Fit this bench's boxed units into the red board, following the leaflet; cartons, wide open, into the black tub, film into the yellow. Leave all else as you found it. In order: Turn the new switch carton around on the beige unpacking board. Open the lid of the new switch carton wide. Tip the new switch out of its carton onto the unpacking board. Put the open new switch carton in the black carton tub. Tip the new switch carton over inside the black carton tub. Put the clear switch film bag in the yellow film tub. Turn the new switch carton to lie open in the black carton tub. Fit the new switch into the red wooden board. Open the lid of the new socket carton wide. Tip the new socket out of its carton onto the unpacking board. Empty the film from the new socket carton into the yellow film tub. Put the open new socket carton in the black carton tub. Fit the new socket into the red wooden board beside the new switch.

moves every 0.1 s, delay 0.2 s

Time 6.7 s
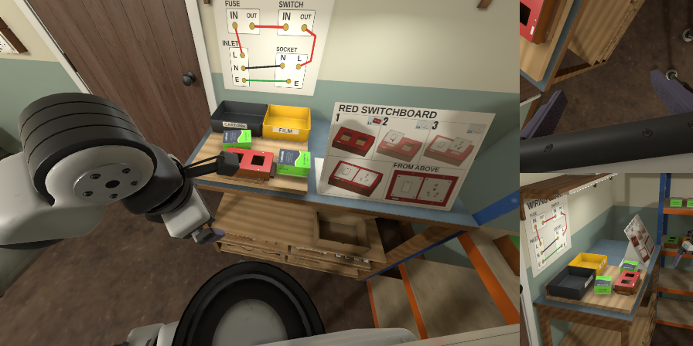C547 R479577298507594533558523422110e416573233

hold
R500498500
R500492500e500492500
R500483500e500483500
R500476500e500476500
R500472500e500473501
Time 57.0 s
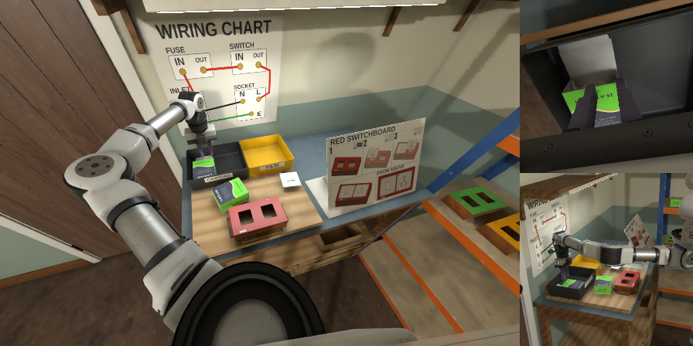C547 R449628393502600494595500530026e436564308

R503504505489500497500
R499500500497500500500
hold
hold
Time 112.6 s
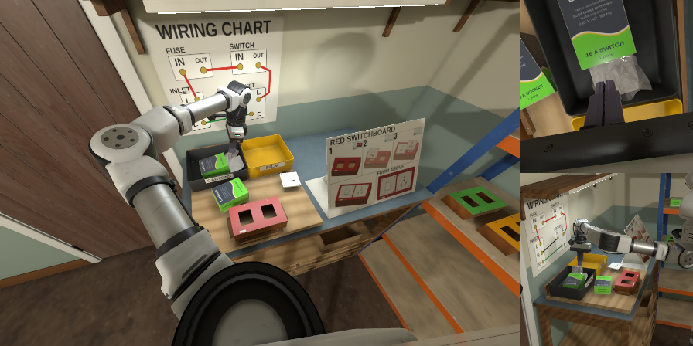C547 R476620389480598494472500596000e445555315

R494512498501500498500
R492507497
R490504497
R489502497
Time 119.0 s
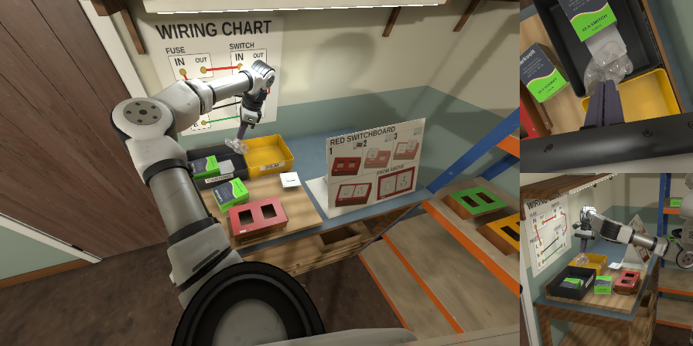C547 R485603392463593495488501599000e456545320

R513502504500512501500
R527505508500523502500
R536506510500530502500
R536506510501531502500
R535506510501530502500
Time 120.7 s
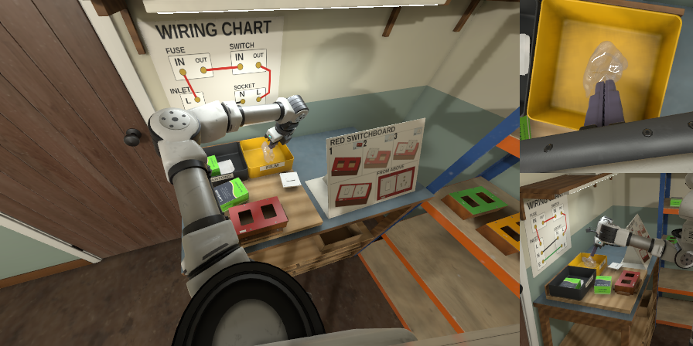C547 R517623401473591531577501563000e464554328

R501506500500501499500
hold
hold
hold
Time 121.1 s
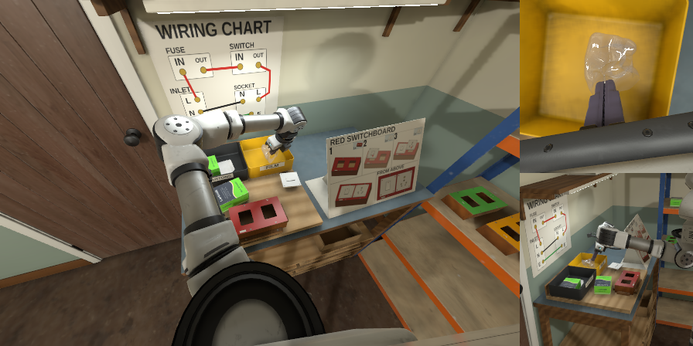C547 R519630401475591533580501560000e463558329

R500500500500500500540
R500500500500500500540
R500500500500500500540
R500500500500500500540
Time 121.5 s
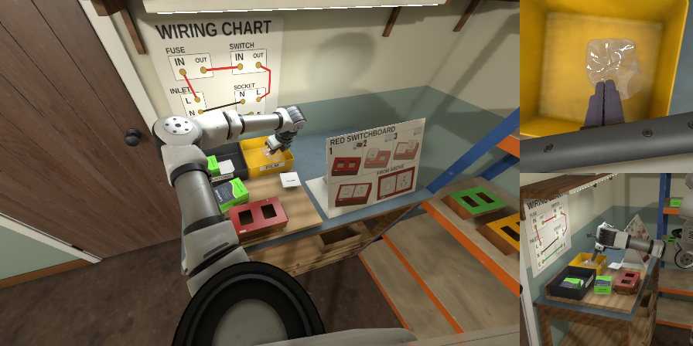C547 R519630402475591533580500560000e463558329

R500500500500500500540
R500500500500500500540
R500500500500500500533
hold
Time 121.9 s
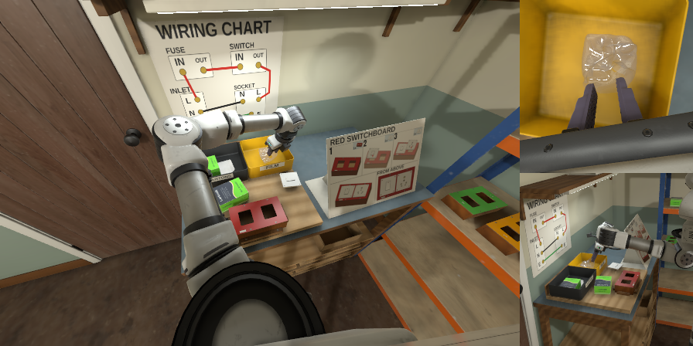C547 R519630402475591533580500560033e463558329

hold
hold
hold
hold
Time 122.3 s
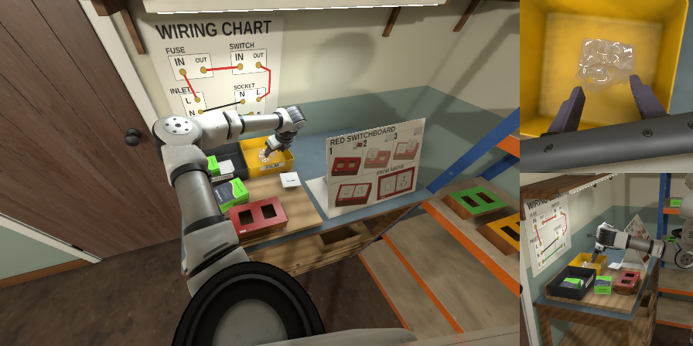C547 R519630402475591533580500560059e463558329

hold
hold
R500495499500502500500
R500485498500505500500
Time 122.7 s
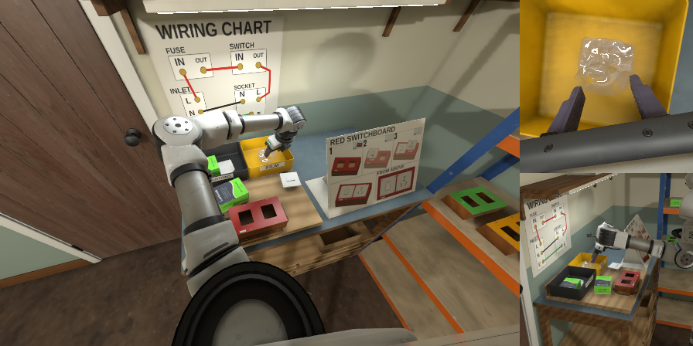C547 R519630402475591533580500560059e463558329

R500475497500507501500
R501472497500508500500
R501471497500508500500
R501472496500508500500
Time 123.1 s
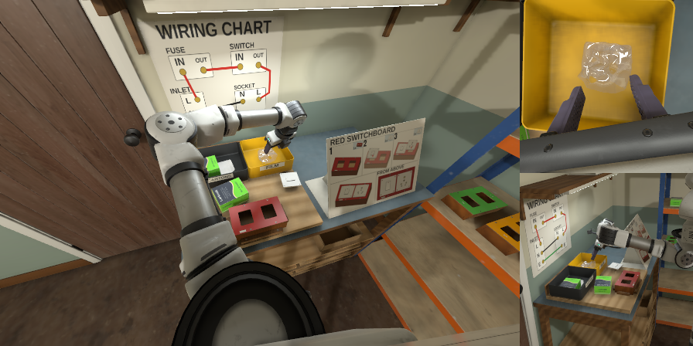C547 R519623401477591535584501554059e462555327

R501477497500507500500
R500488498
R500497500
hold
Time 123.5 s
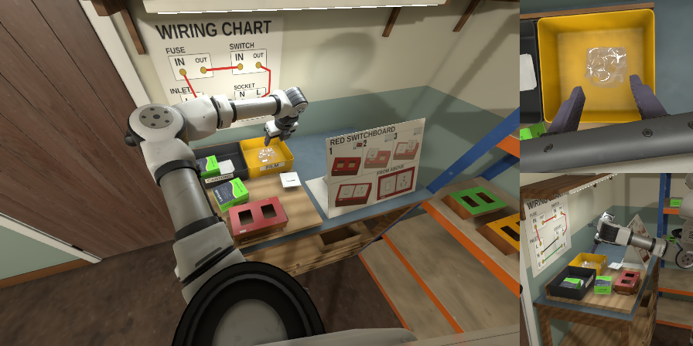C547 R519613400481591537589500545059e459550324

hold
R479503497502513501540
R458506494504526502500
R445507491504532502500
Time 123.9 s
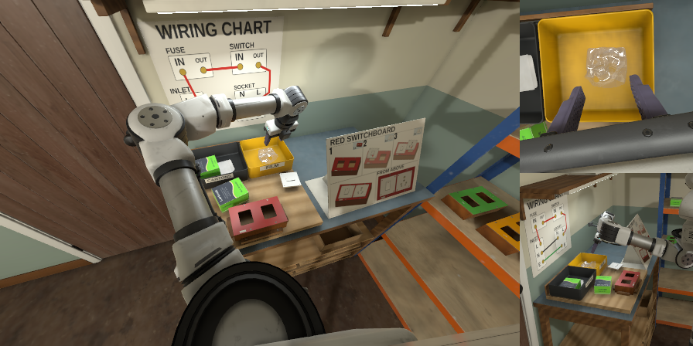C547 R519613399482591537590500543059e459549323

R447507491504533501500
R449508491504533500500
R449508490505533500500
R448507490505533499500
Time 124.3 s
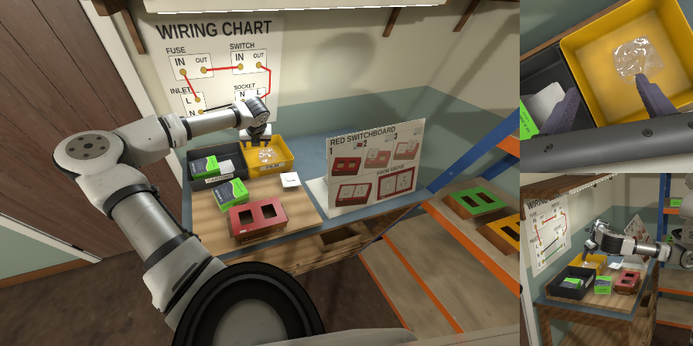C547 R498616396500588547600501499081e438553307

R448507489504533499500
R448507489504532499500
R449507489504533498500e485543470
R448507488503533498500
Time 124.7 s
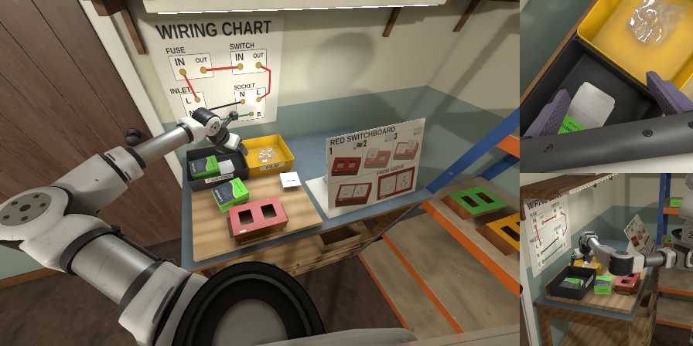C547 R477619391524585547589500455099e422565286

R448507487503533497500
R449507487503533497500
R452507487502531497500
R470505492501521499500
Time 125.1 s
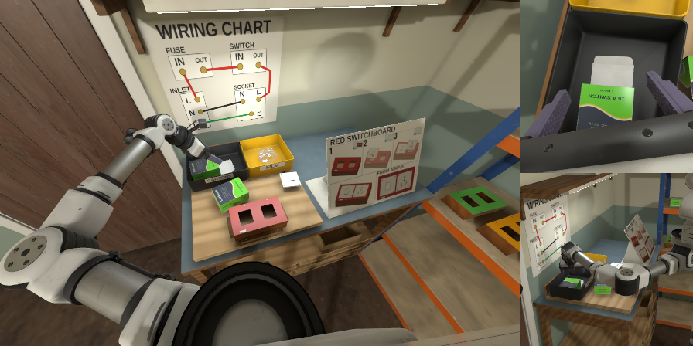C547 R456621386547581535560500420099e418581276

R489502497
hold
hold
R504510501500499500500
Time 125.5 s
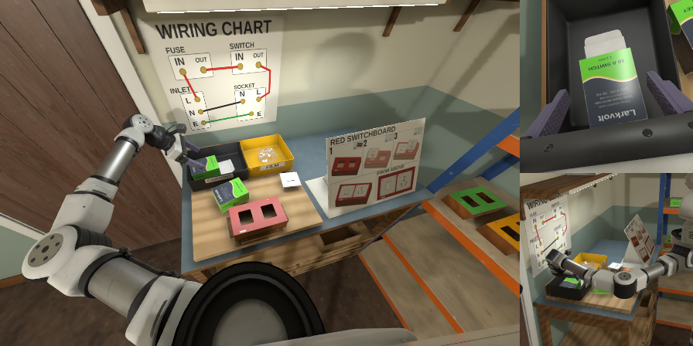C547 R445623383556579524538500408099e419586280

R508519502
R510524502500499500500
R509521503
R508519502500499500500
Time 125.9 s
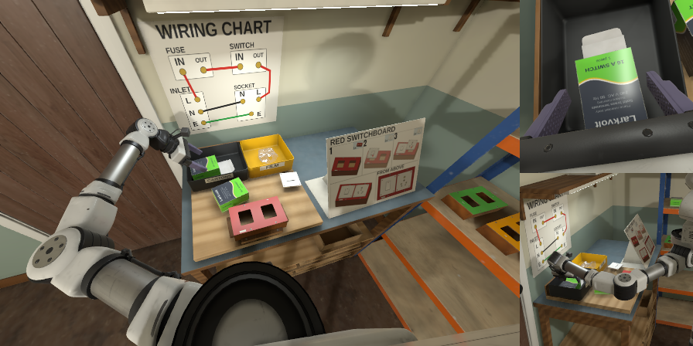C547 R448628383556579524539500408099e419587279

R507515502
R504509501
R501503501
hold
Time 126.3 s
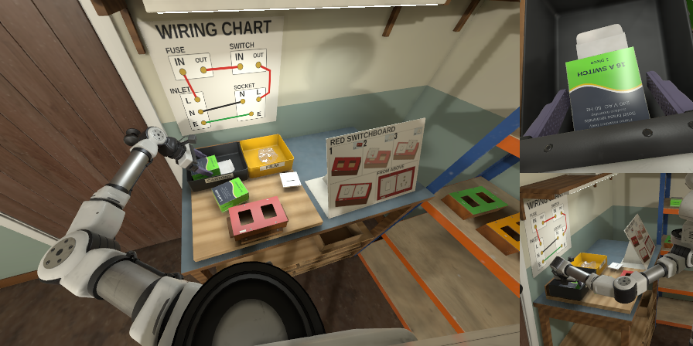C547 R451635384556579525540500408099e420592280

hold
R500500500500500500482
hold
hold
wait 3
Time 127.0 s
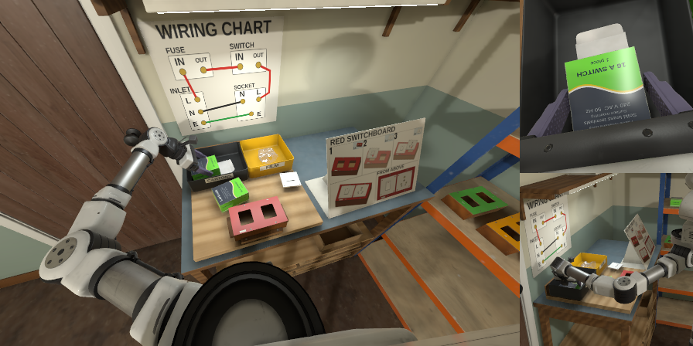C547 R451635384556579525540500408087e420592280

R500494500500500500494
R500483500501500499500
R500474500
R499471499501500498500
R500471499
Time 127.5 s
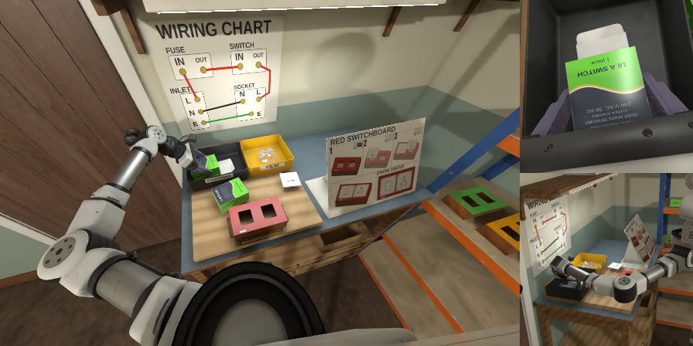C547 R451632384556579525540501408086e420591280

R499472500501500498500
R500472500501500498500
R500472499501500498500
R500472499500500498500
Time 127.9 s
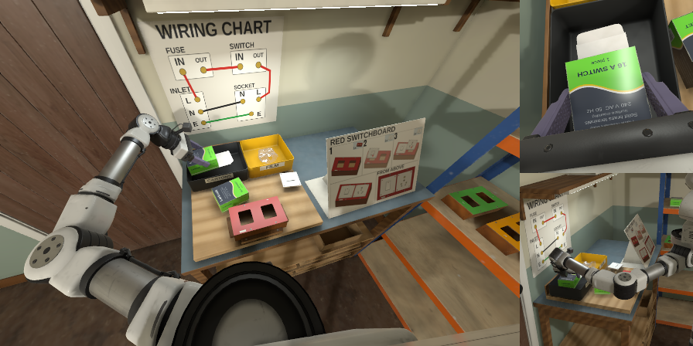C547 R451621384558577526540501409086e419586279

R500471500500500498500
R500477500500501498500
hold
R500498500
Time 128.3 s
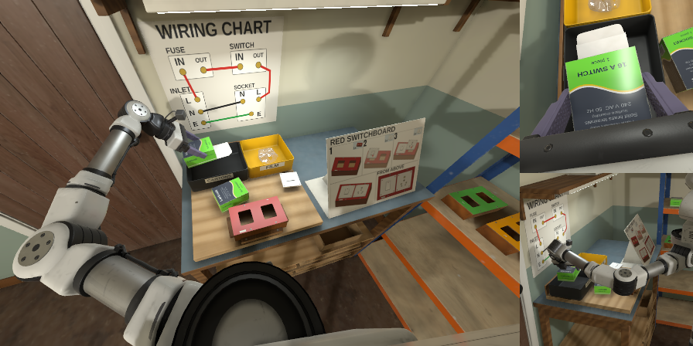C547 R450609384560576527541500409086e419581280

hold
hold
R500501498500486502500
R500502495499472503500
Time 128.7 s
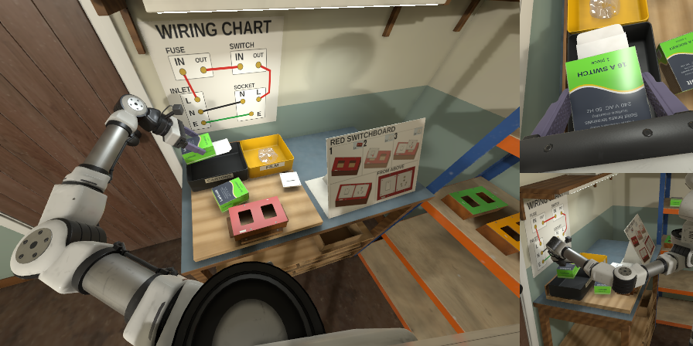C547 R450606384561575526540500408086e419580280

R499502492498466503500
R500501491498466502500
R499502492497466502500
R499503491497466502500
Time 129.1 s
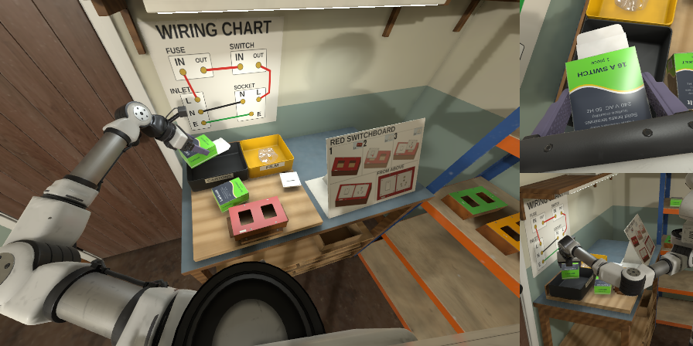C547 R450607382544578544570500429086e416577270

R499502491497467501500
R499502490496467501500
R499502489496466500500
R499502489496465500500
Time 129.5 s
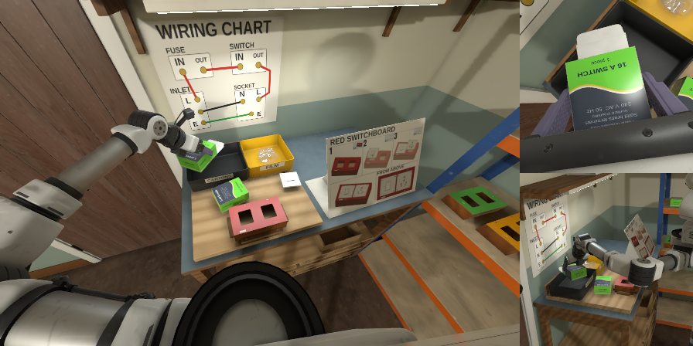C547 R450607378518581556595501469086e416564259

R499502488496465500500e508477510
R499502489496468499500e504493514
R500502493498479499500e501500510
hold
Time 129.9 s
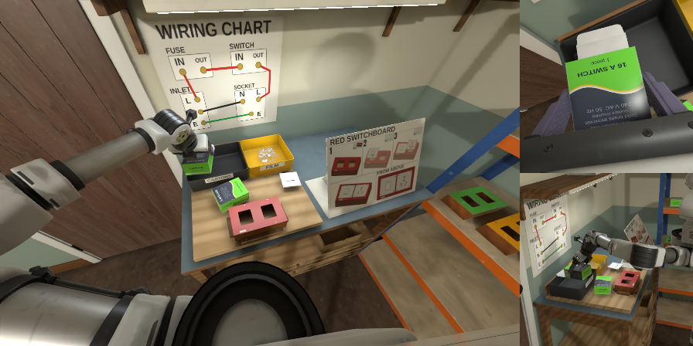C547 R449608374490584553598501517086e419549260

R500500499
hold
R499501501498500499500
R497505509491500497500
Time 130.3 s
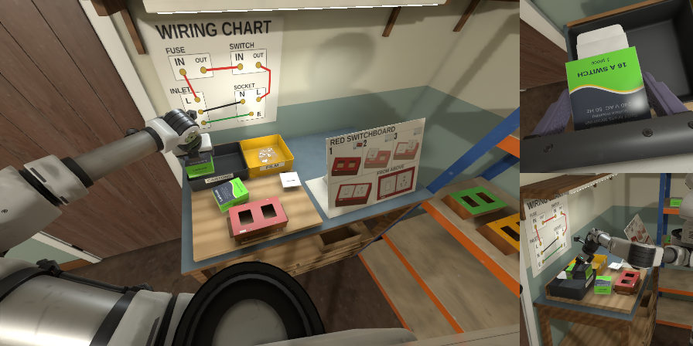C547 R449609372484585550595501530086e420549262

R495509516484500495500
R495512520481500495500
R495515519482500495500
R496520517485500496500
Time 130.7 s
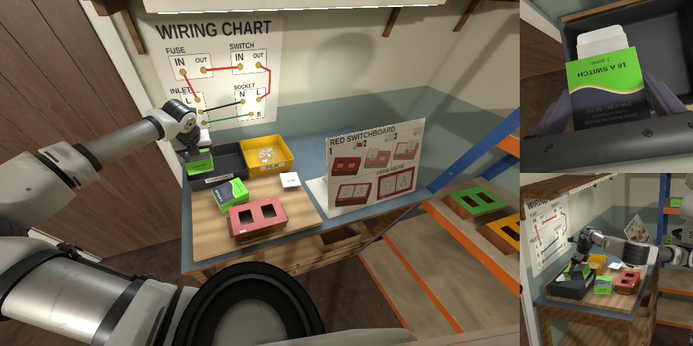C547 R448611376488592537596500530086e421549269

R495525515489500497500
R497526511497500499500
R498524505504500501500
R499520499512500504500
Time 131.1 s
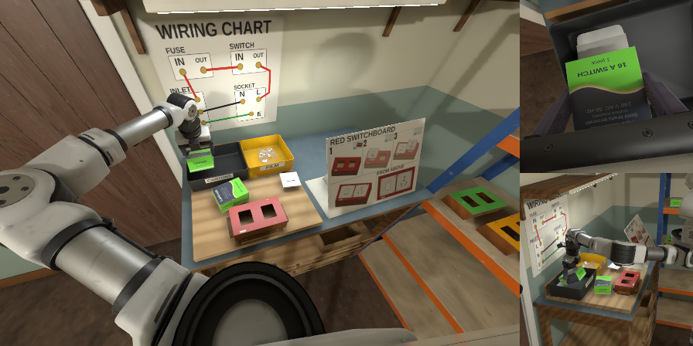C547 R446620383494598518596501529086e425554285

R500517496517500505500
R501516494518500505500
R502515494518500505500
R502515494518500505500
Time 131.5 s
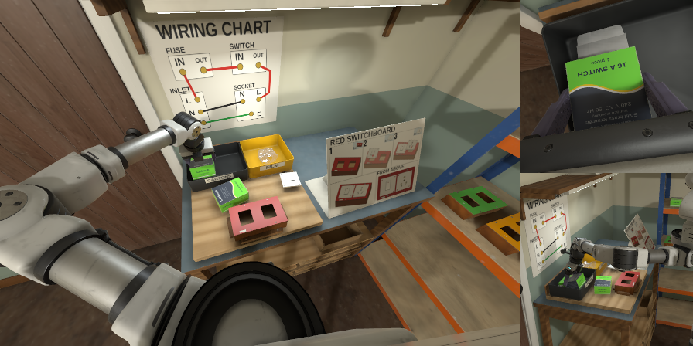C547 R446628383488593535596501529086e422557281

R502513494516500504500
R501508496510500503500
hold
hold
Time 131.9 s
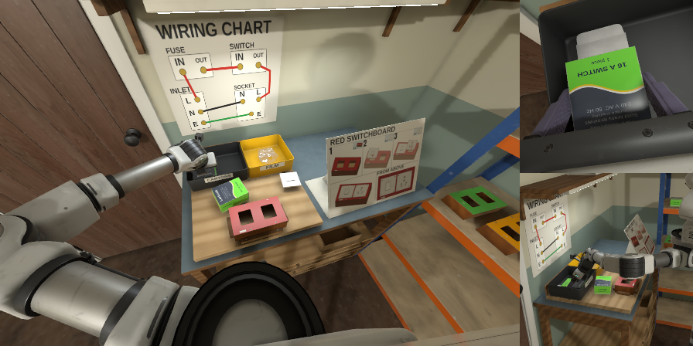C547 R447634381482581555595500530086e418562271

R500500500500500500500
hold
R500500500500500500510
R500500500500500500508
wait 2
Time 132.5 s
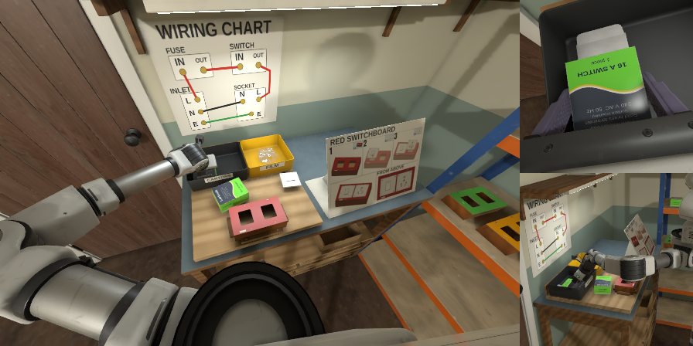C547 R447634380482580557595501530086e417563270

R500498500
R500489500
R500478500
R500472500
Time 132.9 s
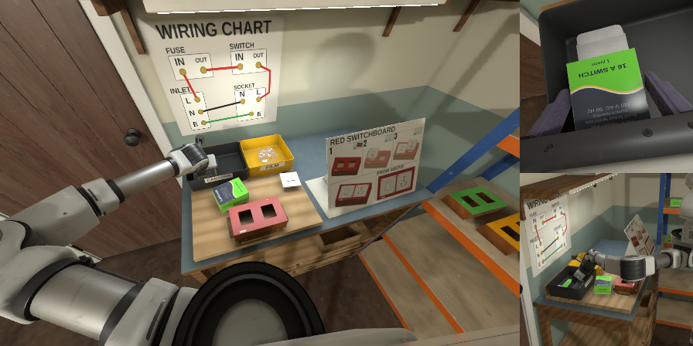C547 R447634380482580557595501530094e417563270

R500472500
R501472500
R501474500
R500483500
